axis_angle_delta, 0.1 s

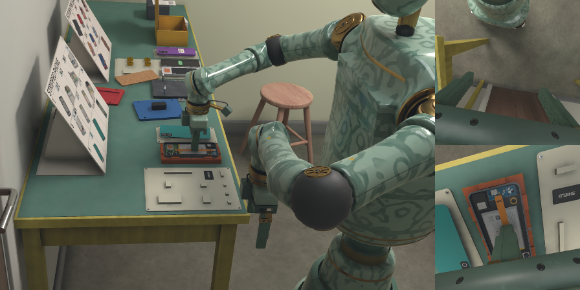R 431 -339 32, 0 0 -100, -4 100 0, 0. L 333 127 118, 0 0 -100, 0 100 0, 110. Base. Camera 581 1031 859, -14 -85 -51, -99 10 9

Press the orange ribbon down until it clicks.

right position: -0.1 0.0 -0.5; rotation: 0.10 0.39 0.92 0.5
left position: 0.2 -0.1 0.0; rotation: 0.58 0.82 0.00 0.2
base: 0.0 0.0 0.0
